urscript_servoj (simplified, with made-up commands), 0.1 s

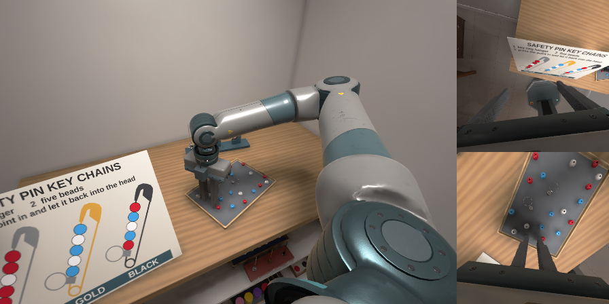R joints 94 69 -105 125 -95 80 -50, 470 -369 862, 0 0 -100, -96 -28 0, 22. L joints 121 28 -91 104 -60 96 -103, 514 94 1172, 0 0 -100, 0 -100 0, 128. Torso joints 663. Base. Head -48 37. Camera 114 -66 1403, 54 -59 -60, -74 -67 0
right: servoj([1.6397, 1.1956, -1.8276, 2.1766, -1.6621, 1.3968, -0.8729])
right: rq_move(211)
left: servoj([2.1055, 0.4935, -1.5855, 1.8155, -1.0556, 1.6842, -1.7923])
left: rq_move(0)
set_torso([0.663])
set_base([0.000, 0.000, 0.0000])
set_head([-0.8314, 0.6433])

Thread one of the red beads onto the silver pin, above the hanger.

right: servoj([1.6615, 1.2107, -1.8496, 2.1958, -1.6591, 1.3930, -0.6953])
left: servoj([2.1084, 0.4933, -1.5878, 1.8149, -1.0536, 1.6831, -1.7935])
set_base([0.000, 0.000, 0.0003])
